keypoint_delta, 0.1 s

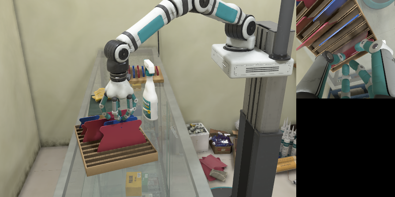R -117 521 1040, -2 100 5, 33 5 -94, 15, tips 0 -14 147, 43 -14 146, 10 13 147, -9 13 147, -43 -13 147. Base. Camera 696, -1 40 92, 100 2 0

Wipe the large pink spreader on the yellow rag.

R501503497501500498498501507t500500500i500499500m500500500r500500500l500500500 B500500500
